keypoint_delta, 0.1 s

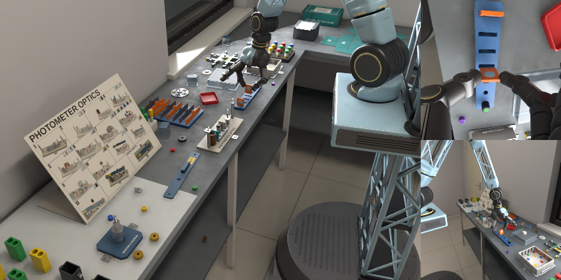R 151 818 1567, -16 98 8, -89 -18 42, 25, tips 0 -26 175, 30 108 170, 0 22 177, -30 111 168. Base. Camera 888, -1 58 82, 100 1 0

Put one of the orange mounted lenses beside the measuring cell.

R499469499487498506514503493t500511496i500496502m500484495r500492505 B500500500
